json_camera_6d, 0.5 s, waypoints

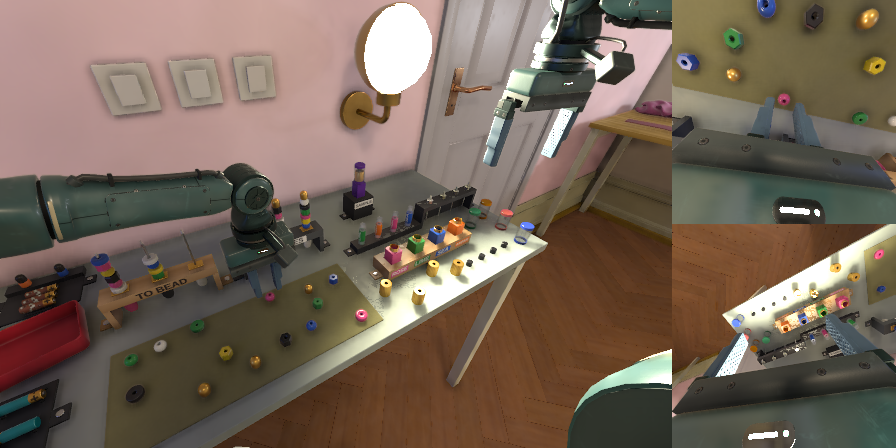R 303 -115 456, 0 81 59, -96 18 -24, 110. L -129 117 528, 0 80 60, -86 31 -41, 27. Base. Camera 1208, 0 -81 -59
{"right": {"position": [0.303, -0.115, 0.456], "rotation": [0.296, 0.565, -0.770, -0.955, 0.175, -0.239], "gripper": 0.110}, "left": {"position": [-0.129, 0.117, 0.528], "rotation": [0.511, 0.513, -0.690, -0.859, 0.306, -0.410], "gripper": 0.027}, "base": [0.000, 0.000, 0.000]}

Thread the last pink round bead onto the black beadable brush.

{"right": {"position": [0.303, -0.115, 0.456], "rotation": [0.296, 0.565, -0.770, -0.955, 0.175, -0.239], "gripper": 0.110}, "left": {"position": [-0.129, 0.137, 0.541], "rotation": [0.512, 0.513, -0.690, -0.859, 0.306, -0.410], "gripper": 0.027}, "base": [0.000, 0.000, 0.000]}
